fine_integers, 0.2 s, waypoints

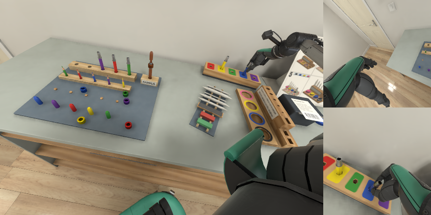R 402 -778 890, 14 10 -99, 65 -76 2, 2, tips 16 34 124, 16 57 126, 7 45 63, -10 43 56, -22 42 51. L 484 287 1290, 0 0 -100, -95 -30 0, 96, tips 15 12 123, 21 -106 124, 4 -106 125, -13 -107 122, -28 -104 102. Base. Head -32 39. Camera 166 -46 1209, 50 -42 -76, -52 -84 12
40214,-77834,88950,-28947,-10773,-2564,200,1584,3399,12421,1585,5728,12572,678,4471,6290,-1000,4343,5580,-2209,4192,5113,48439,28739,128955,-25315,18584,-2,9600,1506,1199,12309,2109,-10567,12423,402,-10620,12530,-1254,-10690,12154,-2814,-10437,10222,0,0,0,-5658,6825

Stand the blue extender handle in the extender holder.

40182,-77929,89207,-28946,-10766,-2563,49,1584,3299,12421,1585,5828,12571,675,4468,6273,-1010,4367,5556,-2174,4196,5126,48453,28751,128947,-25317,18584,-2,9600,1504,1199,12309,2110,-10566,12423,402,-10620,12530,-1255,-10690,12154,-2815,-10437,10222,-13,-15,1,-5659,6811
